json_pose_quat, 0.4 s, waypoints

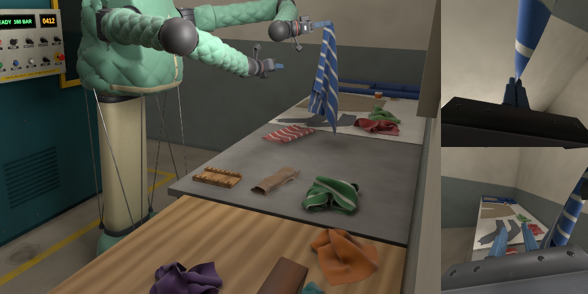R 622 206 1132, 29 95 -9, 89 -23 38, 30. L 812 260 1328, 84 52 17, -53 85 0, 2. Base. Camera 1350 -1549 1393, -47 82 -32, 86 51 2
{"right": {"position": [0.622, 0.206, 1.132], "rotation": [0.288, -0.494, -0.548, -0.610], "gripper": 0.030}, "left": {"position": [0.812, 0.260, 1.328], "rotation": [0.735, -0.176, 0.619, 0.211], "gripper": 0.002}, "base": [0.000, 0.000, 0.000]}

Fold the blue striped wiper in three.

{"right": {"position": [0.642, 0.188, 1.114], "rotation": [0.262, -0.604, -0.389, -0.645]}, "left": {"rotation": [0.735, -0.176, 0.619, 0.212], "gripper": 0.000}}
